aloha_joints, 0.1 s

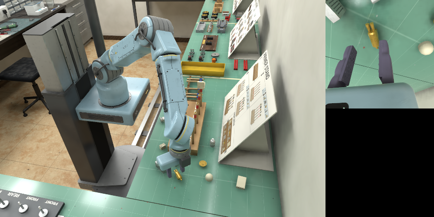R joints 25 50 -30 91 17 55 -31, 470 -393 45, 0 0 -100, 78 62 0, 39. Torso joints 485. Base. Camera 587 -936 743, -23 76 -61, 97 23 -7
[0.439, 0.872, -0.523, 1.590, 0.291, 0.967, -0.542, 0.53, 0.485, 0.000, 0.000, 0.000]

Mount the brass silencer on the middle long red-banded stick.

[0.440, 0.873, -0.522, 1.591, 0.292, 0.965, -0.542, 0.31, 0.485, 0.000, 0.000, 0.000]
